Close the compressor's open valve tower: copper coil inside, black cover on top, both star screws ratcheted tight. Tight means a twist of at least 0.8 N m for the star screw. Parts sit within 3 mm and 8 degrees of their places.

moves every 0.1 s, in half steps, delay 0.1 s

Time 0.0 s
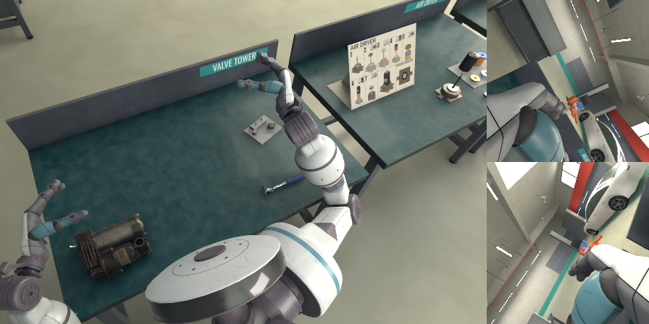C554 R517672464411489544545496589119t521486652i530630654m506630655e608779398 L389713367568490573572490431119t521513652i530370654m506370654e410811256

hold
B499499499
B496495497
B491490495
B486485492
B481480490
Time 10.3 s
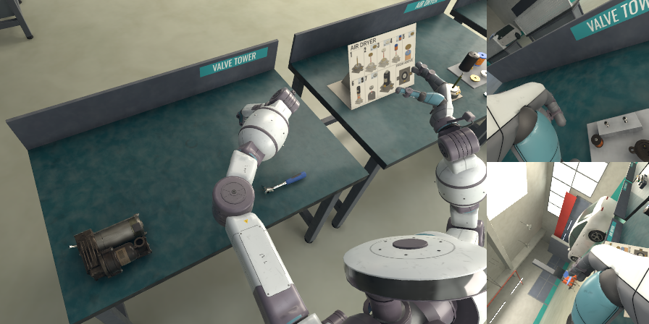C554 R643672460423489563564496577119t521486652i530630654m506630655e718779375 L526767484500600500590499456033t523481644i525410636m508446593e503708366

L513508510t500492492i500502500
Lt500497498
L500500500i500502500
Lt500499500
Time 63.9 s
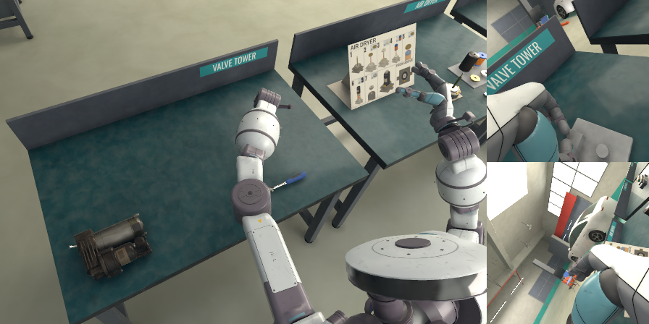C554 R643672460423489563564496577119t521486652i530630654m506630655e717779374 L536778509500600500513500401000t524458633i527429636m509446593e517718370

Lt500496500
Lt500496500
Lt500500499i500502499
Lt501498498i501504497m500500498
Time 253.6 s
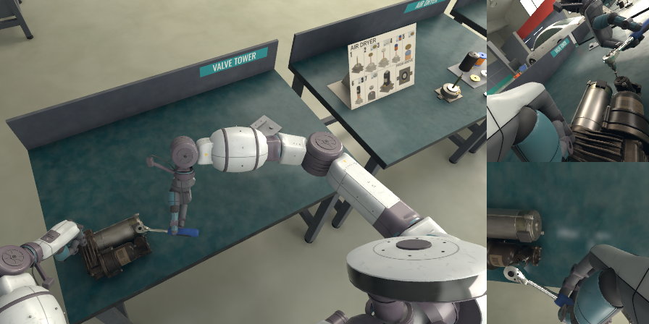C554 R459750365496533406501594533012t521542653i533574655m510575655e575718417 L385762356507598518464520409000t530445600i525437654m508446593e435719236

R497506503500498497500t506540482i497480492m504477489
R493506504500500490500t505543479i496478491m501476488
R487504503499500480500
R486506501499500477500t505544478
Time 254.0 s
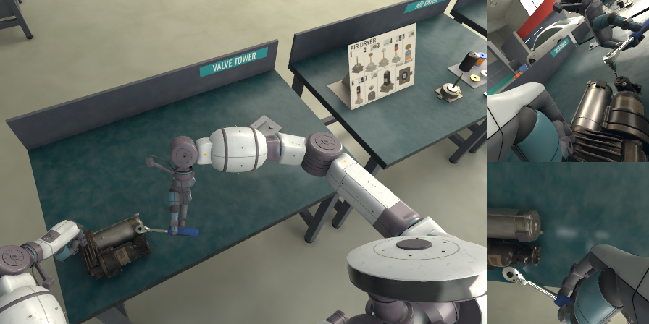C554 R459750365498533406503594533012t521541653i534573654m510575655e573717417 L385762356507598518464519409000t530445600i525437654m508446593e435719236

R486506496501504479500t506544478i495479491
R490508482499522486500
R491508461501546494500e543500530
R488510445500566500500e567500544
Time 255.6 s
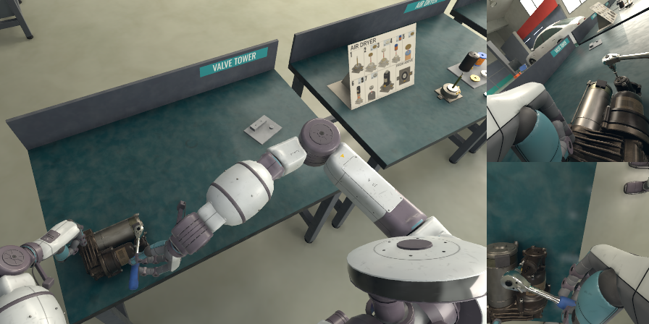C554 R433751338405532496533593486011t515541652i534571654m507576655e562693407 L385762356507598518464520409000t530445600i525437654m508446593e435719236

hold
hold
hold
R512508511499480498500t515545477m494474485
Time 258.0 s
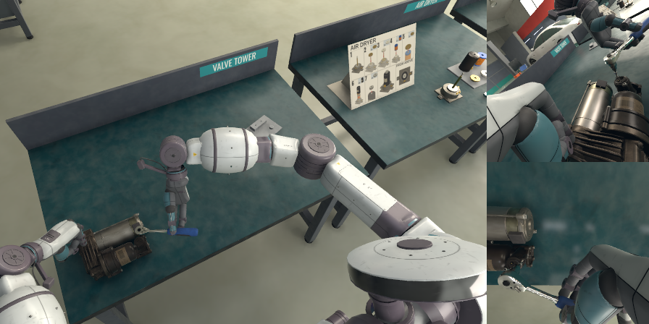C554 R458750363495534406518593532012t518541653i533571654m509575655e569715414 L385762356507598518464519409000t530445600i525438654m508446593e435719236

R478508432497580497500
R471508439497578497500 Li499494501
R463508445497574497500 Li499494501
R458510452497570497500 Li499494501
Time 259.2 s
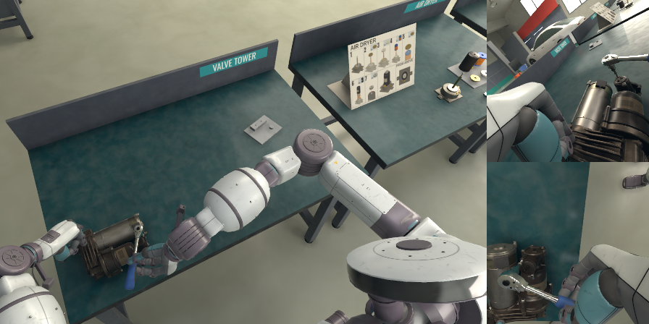C554 R432751337405532501532594485012t519541653i533571654m509575655e560703406 L385762355507598518464520409000t530445600i525437655m508446593e435720236

R545508523496448498500 Li499495501
R551508531496436498500
R550510536496432498500e573528551
R545510543497432497500e565528542
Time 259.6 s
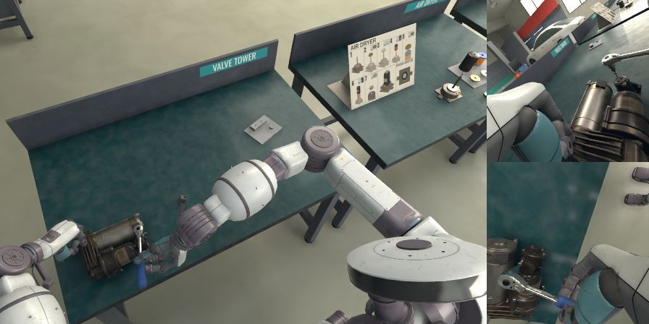C554 R440750339409533473535593495012t519541653i533571654m510575655e570707415 L385762356507598518464520409000t530445600i525437654m508446593e435720236

R541508550497432497500t520547476e550540529
R534510555497430497500e532550517
R529510564496426498500e508544504
R523510572496422495500
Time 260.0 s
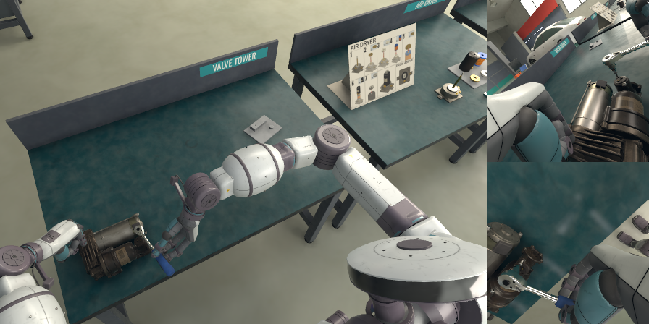C554 R450750346434533433534593513012t520541653i533571654m510575655e580714421 L385762356507598518464520409000t530445600i525437654m508446593e435719236

R514510577497420497500
R502510576497422497500
R491510574499422496500
R483510568499428496500e402462431
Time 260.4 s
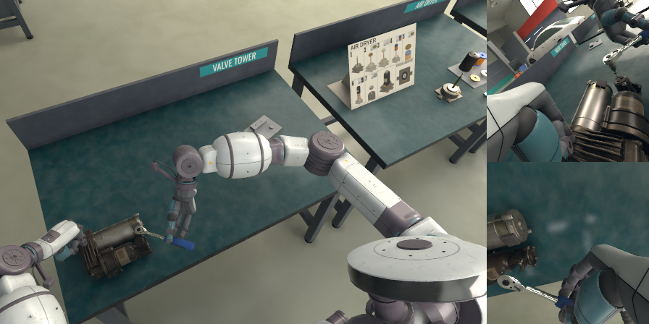C554 R457751359481533408522593529012t520540653i533571654m510575655e574718417 L385762356507598518464519409000t530445600i525437654m508446593e435719236

R479510556499438496500e403450422 Li499494501
R484508531e444464453 Li499494501
R495508491500512497500e517494514
R505510462500548497500
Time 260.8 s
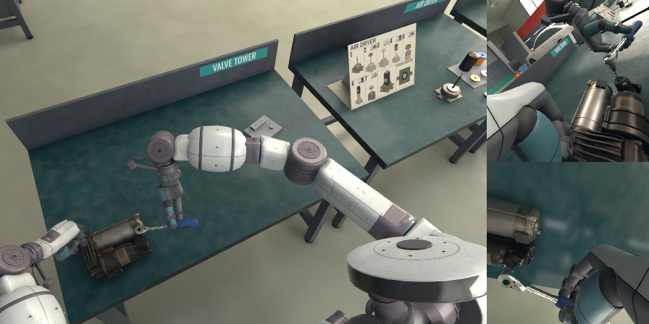C554 R457750370521532408509593535012t520540653i533571654m510575655e558711404 L385762356507598518464520409000t530445600i525437654m508446593e435719236

R504508445500568497500
R498510434500576497500t520547475i497482492m497472484
R488510432500578497500 L496544501
R477508434499580496500
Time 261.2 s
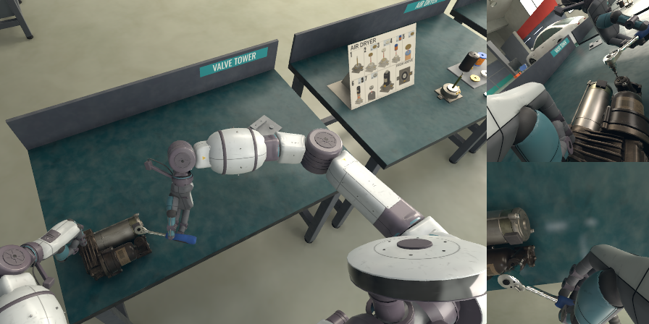C554 R457750358480533408522593528012t520540653i533571654m510575655e575714418 L385762356507598518464519409000t530446600i525438654m508446593e435719236

R468508439497580497500 Li499494501
R461510446497574497500e500446500
R458510455497568497500e477432485
R451508462496566495500
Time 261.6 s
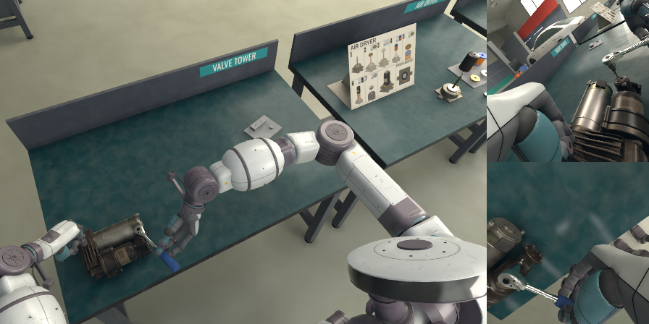C554 R450750345433532433533594512012t521540653i534571654m510575655e581707421 L385762355507598518464520409000t530446600i525437654m508446593e435720236

R449508469496564495500
R447512473497564497500
R442512480497564497500e433466446
R445512486497560497500e431520451
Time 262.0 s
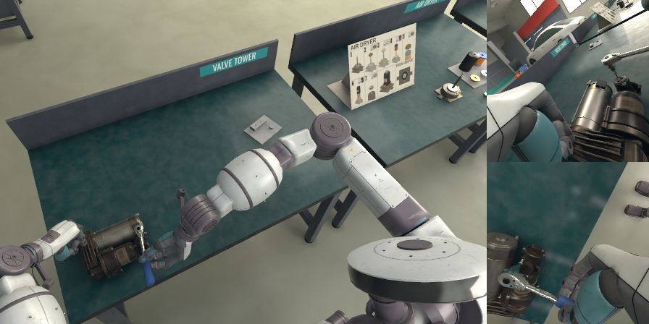C554 R440750339410532471535594495012t521540653i534571654m510575655e571691414 L385762355507598518464520409000t530446600i525437654m508446593e435719236

R445512493497556497500e435554455
R476512502497524497500e472552484
R513510513496482498500
R541508521496452498500 L497542503
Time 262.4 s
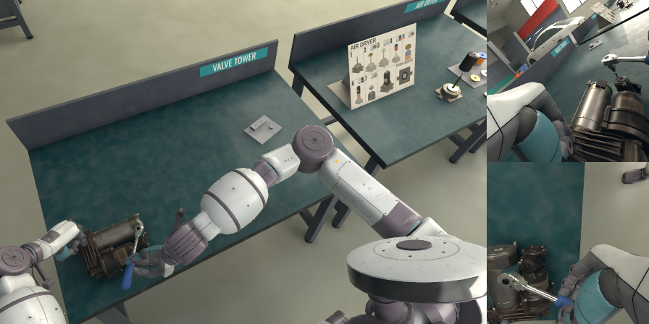C554 R431751337405532502532594485012t521540653i534571654m510575655e559697405 L385762355507598519464520409000t530445600i525437655m508446593e435720236

R550508529495440497500e575530560 Li499495501
R550508536495434497500e573530554 L495540504
R545508543496432498500 L497542503
R541512550496432498500 Li499495501
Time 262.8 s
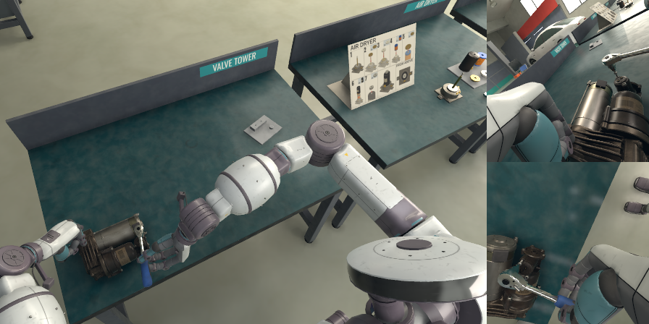C554 R442750339413533465536593498012t521540653i534571654m510575655e573702416 L385762356507598518464520409000t530445600i525437654m508446593e435719236

R534510555497432497500
R529510561497430497500m497471483
R523510569496426495500
R515510575496422495500
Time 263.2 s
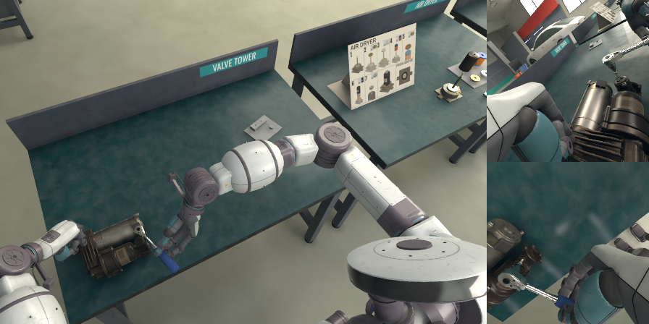C554 R452750347441533427533593516012t521540653i534571654m510575655e581713421 L385762356507598518464520409000t530445600i525437654m508446593e435720236

R505512579497420497500m499473484
R495512576499422496500
R486512571499426496500e404474434
R478512559499436496500e399452425
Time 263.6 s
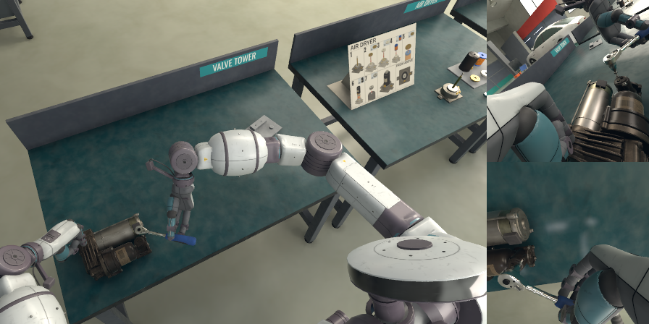C554 R458750362491533406519593531012t520540653i534571654m508575655e571716415 L385762356506598518464519409000t530445600i525438654m508446593e435720236

R477510547499450496500e412450424
R483508527500474497500e445468452
Re477488478 Li499494501
hold
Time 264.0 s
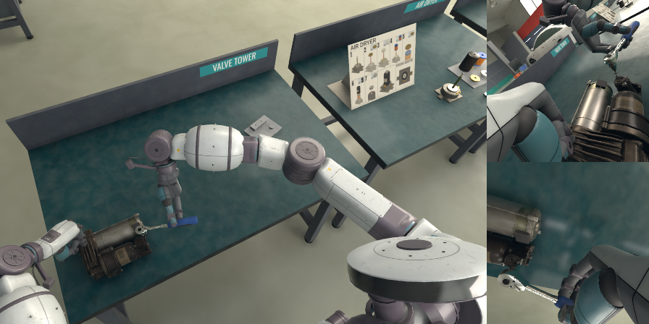C554 R457750371525532409508593535012t520540653i534570654m509575654e556708402 L385762356507598518464519409000t530445600i525437654m508446593e435719236

R491510502502500496500
hold
hold
R500512484500522497500
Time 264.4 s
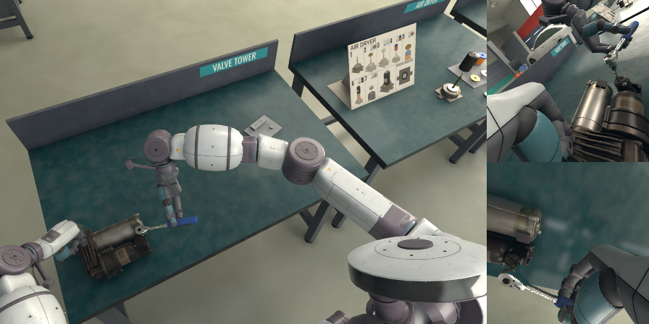C554 R457750371525533409507593535012t521540653i534571654m509575654e555708402 L385762356507598518464519409000t530445600i525437654m508446593e435719236

R506512467500544497500
R506512451500562497500
R502508439499572496500
R493508431499580496500e581488555 L496544501
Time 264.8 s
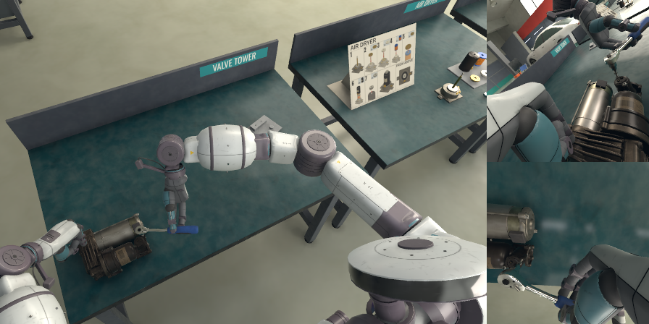C554 R458751364500533406516593533012t520540653i534570654m509575654e568709413 L385762356507598518464519409000t530445600i525438654m508446593e435719236

R483508431499580496500e562472537 Li499494501
R472510435499580496500e536458519 Li499494501
R465508441497576497500e510446502
R461510452497570497500e487432487
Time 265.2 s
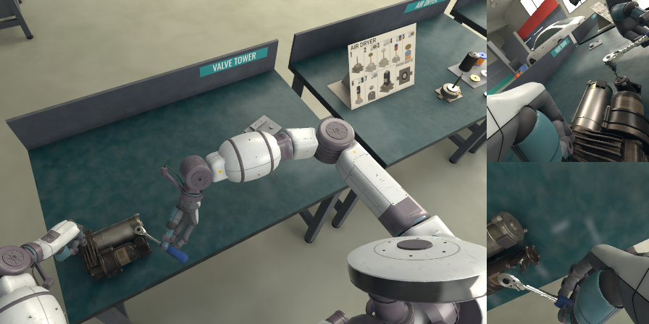C554 R454750349448533421530593519012t521540653i534571654m509575654e581705422 L385762356507598518464520409000t530445600i525437654m508446593e435719236

R456508459496566495500e470418473
R451508465496564495500
R449512469499562496500
R447512476499560496500
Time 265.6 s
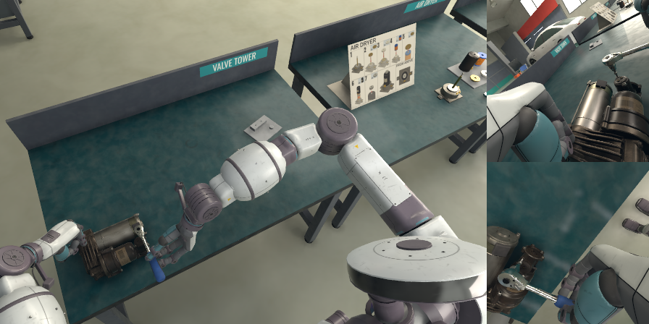C554 R444750341417532454535594502012t521540653i534571654m509575654e576688416 L385762355507598518464520409000t530445600i525437654m508446593e435720236

R445510483496560495500e433446431
R444510489496558495500e437494445
R452510495496550498500e445536465
R484512503496516498500e487570513
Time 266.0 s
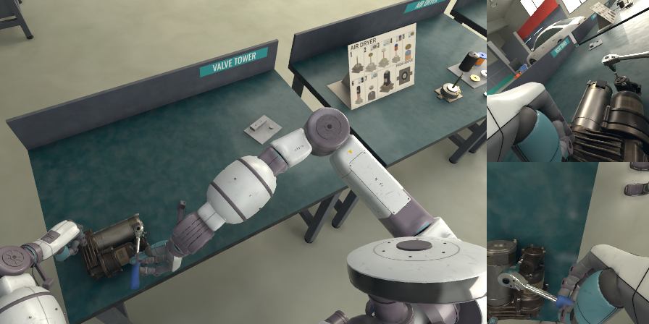C554 R434751337406532493533594488012t521540653i534571654m509575654e562676402 L385762355507598518464520409000t530445600i525437655m508446593e435720236

R520510512496476498500e533578553
R543508521495450497500e564570572 L497542505
R550508529496440498500e577556572
R548510533496438498500e574574566 L497540503
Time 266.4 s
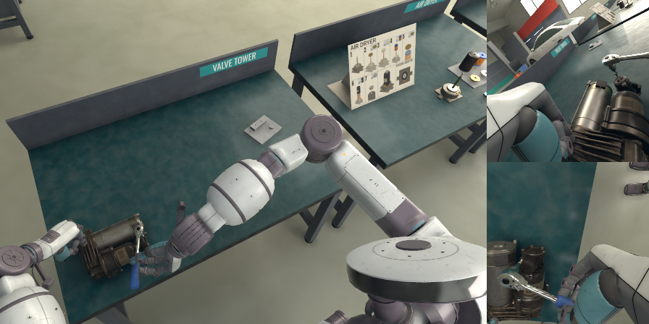C554 R436751337407533485534593491012t521540653i534571654m509575654e565688409 L385762356507598518464520409000t530445600i525437654m508446593e435719236

R544510541495436497500e566590555 L496542501
R539510548495436497500e554588541
R535510552496436498500
R530512558497432497500
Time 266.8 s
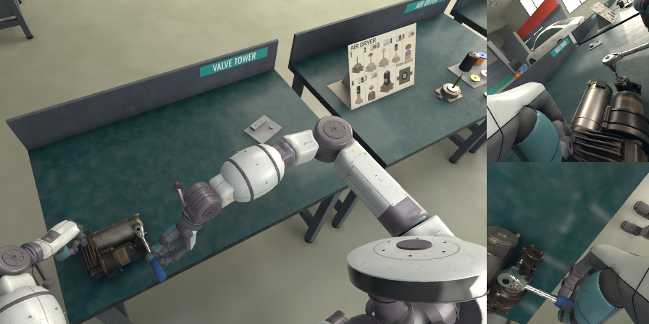C554 R448750342424533444535593507012t521540653i534571654m509575654e579703420 L385762356507598518464520409000t530445600i525437654m508446593e435719236

R525510568496426495500
R518510576496422495500
R508512579497422497500
R497512578499422496500
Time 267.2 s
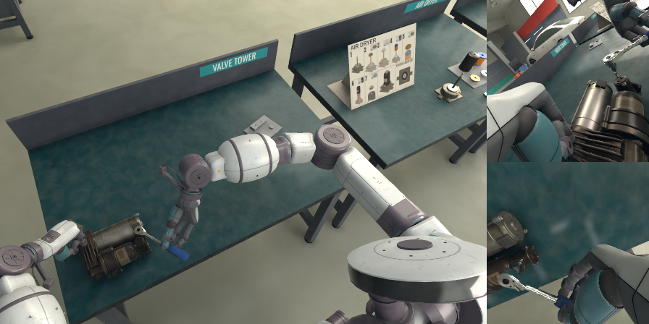C554 R456750354463533413528593524012t521540653i534571654m509575654e579714420 L385762356507598518464519409000t530445600i525437654m508446593e435719236

R486512574499426496500
R479510563499434496500
R480510545499454496500
R491510508499494496500
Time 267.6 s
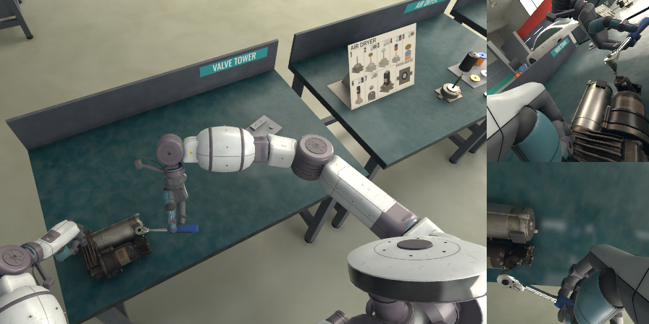C554 R458751368513533406511593534012t521540653i534570654m509575654e562713408 L385762356507598518464519409000t530445600i525437654m508446593e435719236

R501512473502534496500
R506510451502562496500
R502510439500574497500
R491510432499580496500
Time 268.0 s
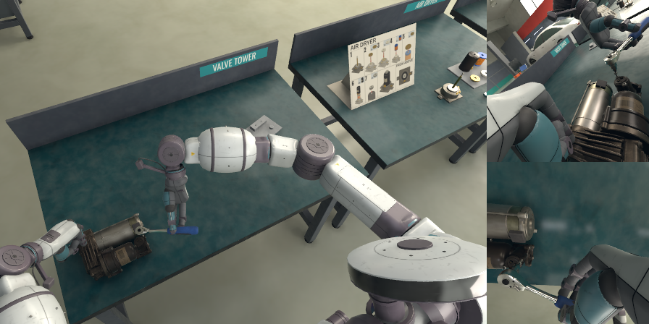C554 R458751364499533406516593533012t521540653i534570654m509575654e568715413 L385762356507598518464519409000t530445600i525438654m508446593e435719236

R480510431499582496500
R470510434497582497500
R464510444497576497500
R458510452496572495500 L496544501
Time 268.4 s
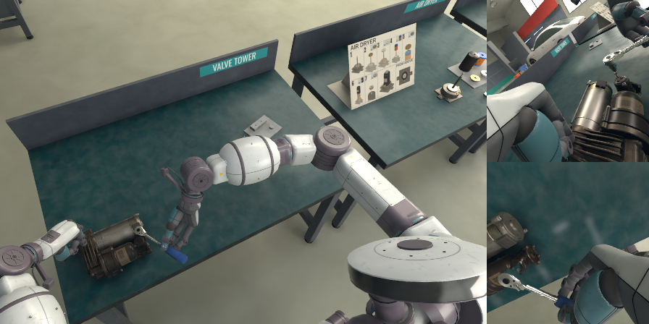C554 R453751349447533422530593518012t521540653i534571654m509575654e581714421 L385762355507598518464520409000t530445600i525437655m508446593e435719236

R453510458496568495500
R448510465496568495500
R446510472496566495500e440448459
R443512477497566497500e428494450
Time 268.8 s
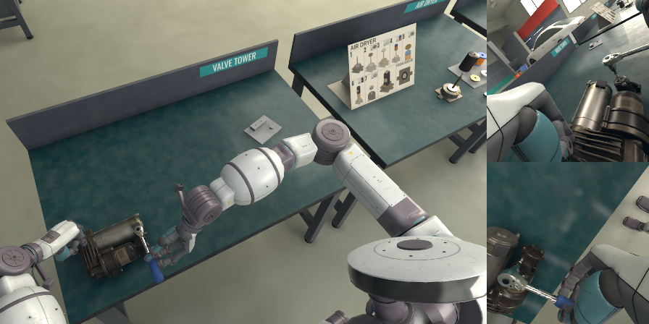C554 R444751340415532457535594501012t521540653i534571654m509575654e575703418 L385762355507598518464520409000t530445600i525437655m508446593e435719236

R442512483497564497500e426538447
R443512490496560495500e429536445 L495544504i500496501
hold
R505510509496492498500i496483493m498472484
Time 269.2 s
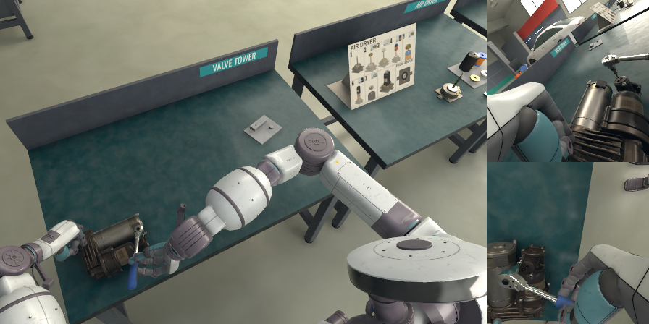C554 R432751337405532498532594486012t521540653i534570654m509575654e560704407 L385762356507598518464520409000t530445600i525437654m508446593e435719236

R539510520496456498500
R551508528495440497500 L498542504i499496500
R552510535495434497500e577526556
R547508542495432497500e569528547 L497542503
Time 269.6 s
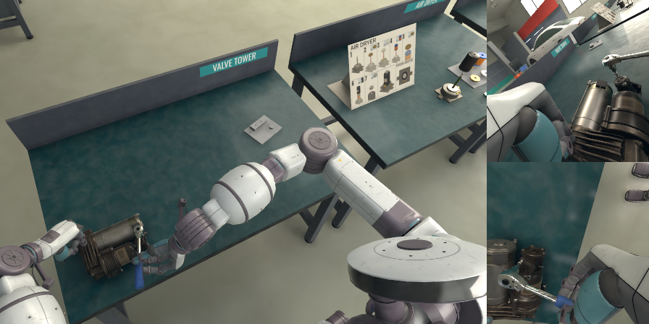C554 R438751338408533478535593494012t521540653i534571654m509575654e568707413 L385762356507598518464520409000t530445600i525437654m508446593e435719236

R545508549495432497500
R539510554495432497500
R534512560497428497500
R527512568497424497500
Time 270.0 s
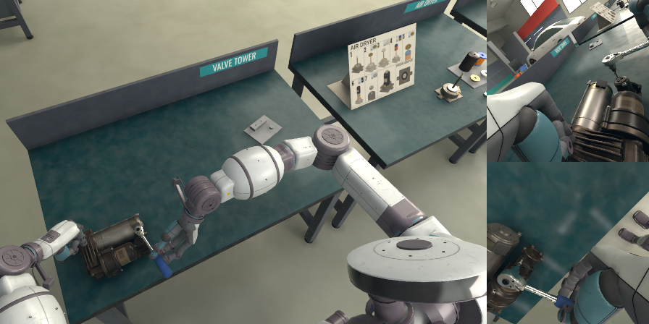C554 R450751345430533436534593511012t521540653i534571654m509575654e580714421 L385762356507598518464520409000t530445600i525437654m508446593e435719236

R518510576496422495500 Li499495501
R508510579496422495500
R495512576498422494500
R489512571499426496500e405470438
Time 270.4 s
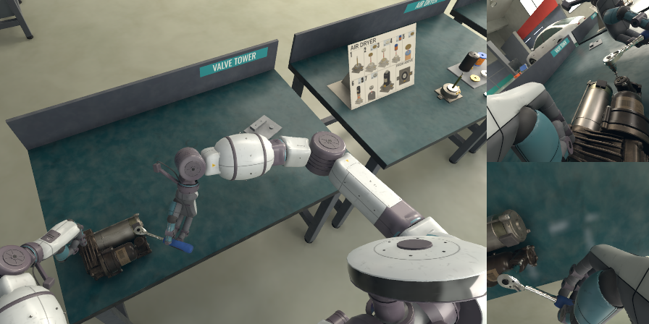C554 R457751358476533409523593528012t521540653i534571654m509575654e576719418 L385762356507598518464519409000t530445600i525438654m508446593e435719236

R481510562499434496500e401458426
R480508545499454496500e420466434
R492510509502494496500
R503510475502534496500
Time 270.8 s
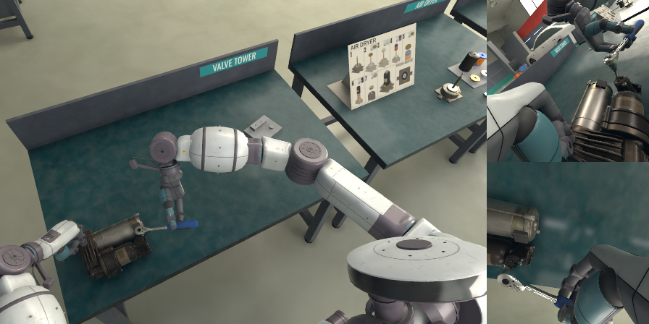C554 R457750370520532407509594534012t521540653i534571654m509575654e558713405 L385762356507598518464520409000t530445600i525438654m508446593e435719236

R506512451502562496500 Li499495501
R502512439500574497500
R494508433499578496500 Li499494501
R483508431498580494500 Li499494501
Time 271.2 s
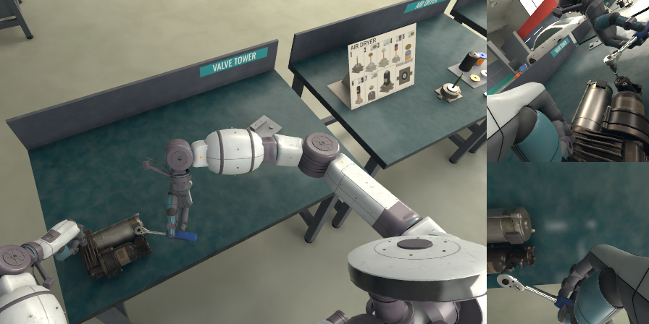C554 R458751360485533407520593530012t521540653i534571654m509575654e573717416 L385762356507598518464519409000t530446600i525438654m508446593e435719236

R471510433499582496500e529470520 Li499494501
R465510441499578496500e509454508 Li499494501
R459508450496572495500e488446495 Li499494501
R455510457496568495500
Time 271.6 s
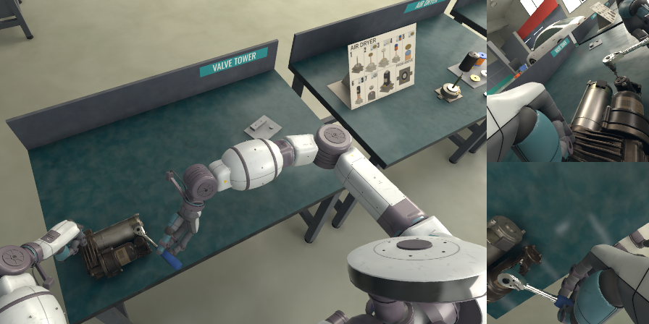C554 R451751346437533430533593514012t521540653i534571654m509575654e581712422 L385762356507598518464520409000t530446600i525437654m508446593e435720236

R450510464496566495500
R446510469496566495500e439446457
R441510476496566495500e428466447
R441512481497564497500e426474441
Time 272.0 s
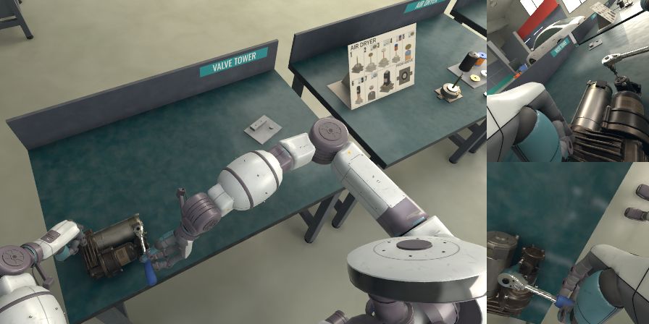C554 R441751339411532467535594496012t521540653i534571654m509575654e572699416 L385762356507598518464520409000t530446600i525437654m508446593e435719236

R444514489497560497500
hold
R506510508495490497500
R538508518495456497500e560508551 Li499495501
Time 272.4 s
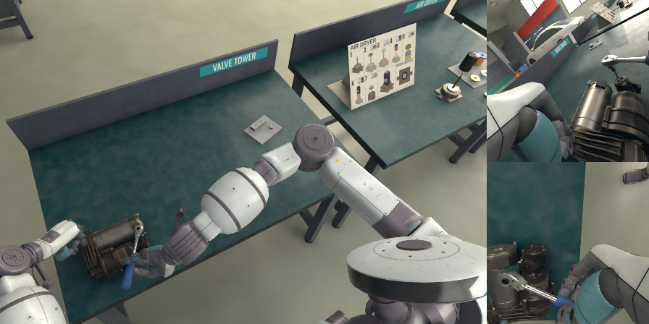C554 R431751337405532503531594485012t521540653i534571654m509575654e559694404 L385762355507598518464520409000t530446600i525437655m508446593e435719236

R550508526495442497500e572518560
R551508533495436497500e574536559
R547512539495434497500e569550552
R541510544496436498500e560550541
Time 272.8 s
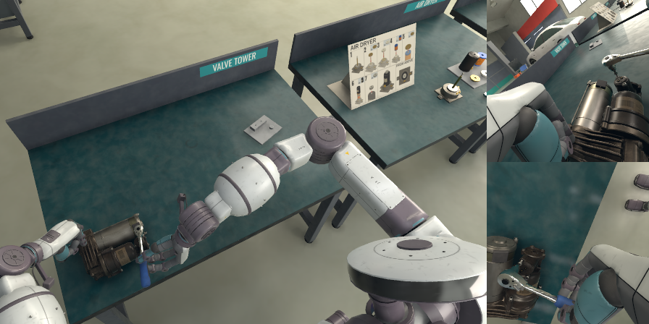C554 R441751339411533467536593497012t521540653i534571654m509575654e572698415 L385762356507598518464520409000t530445600i525437654m508446593e435720236

R536510548496436495500
R530508553496436495500
R527510561496430495500
R523512572496424495500
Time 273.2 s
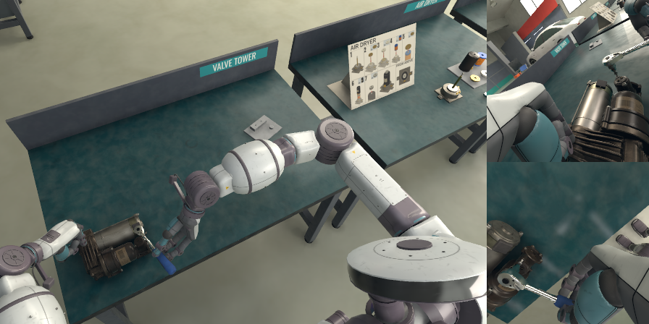C554 R451751346436534431534593514012t522540653i534571654m509575654e581708421 L385762356507598518464520409000t530445600i525437654m508446593e435719236

R514510577496422495500i496484493m498472483
R501512577497422497500
R490512576499422496500
R483510568498430494500e401478426
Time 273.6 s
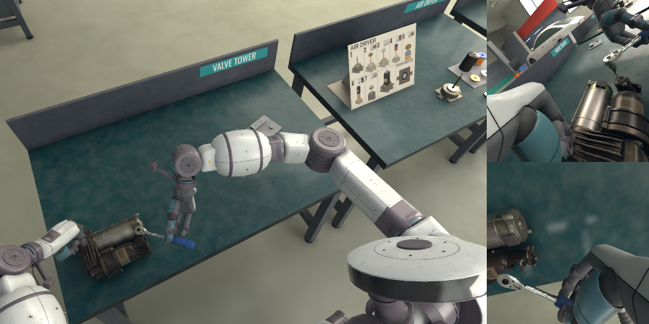C554 R458751360484533407521593530012t521540653i533571654m508575654e574714417 L385762356507598518464519409000t530445600i525438654m508446593e435719236

R479510556498440494500e402460418
R482508535501462494500e430464436
R490508516502484496500e467482470 Li499494501
hold
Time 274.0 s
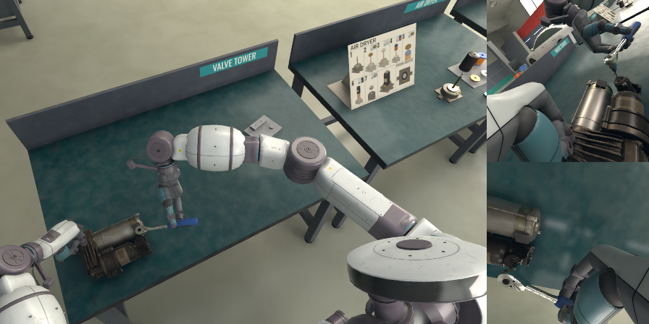C554 R457751371524532408508593535012t521540653i532571654m508575654e556708403 L385762356507598518464520409000t530445600i525437654m508446593e435719236

hold
R500510484502522496500
R506510464502544496500
R508510450501564494500t519548474i498485494m499473484
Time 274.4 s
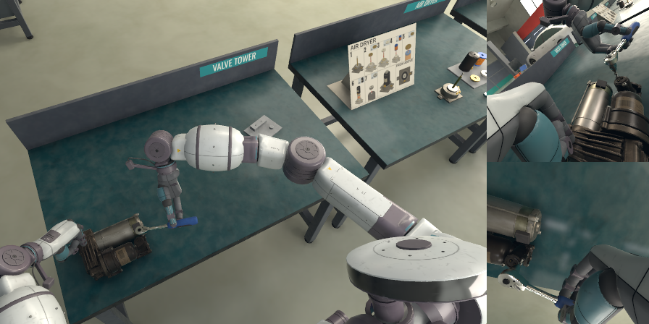C554 R457751370520533408509593535012t521540653i532571654m508575654e558708405 L385762356507598518464520409000t530445600i525437654m508446593e435719236

R502510439499574496500
R494510433499578496500e579488552
R483510431499580496500e556470534
R472508435498580494500e532454517
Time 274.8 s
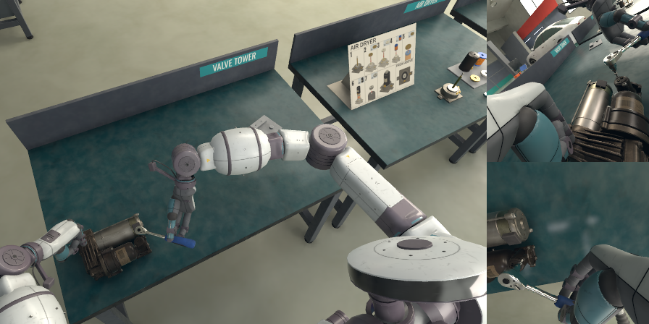C554 R457751357473533409524593527012t521540653i532571654m509575654e577709419 L385762356507598518464519409000t530445600i525438654m508446593e435719236

R466508443496576495500 Li499494501
R461508452496570495500 Li499494501
R456510459498566494500
R452512464498564494500 L496544501
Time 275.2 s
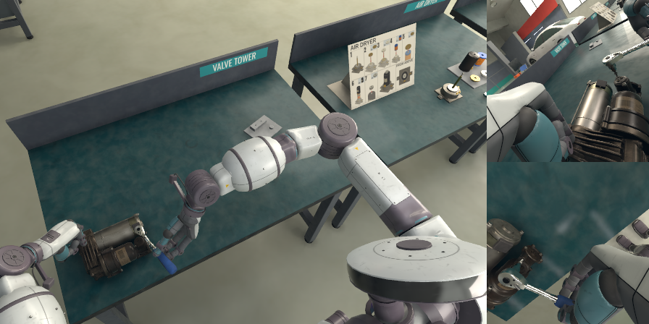C554 R449751344430532437534594510012t521540653i532571654m509575654e580697421 L385762356507598518464520409000t530445600i525437654m508446593e435720236

R450512471497562497500
R450512477497560497500
R446510482496560495500e430442428
R446512488496558495500t517548475m498472483e432488439
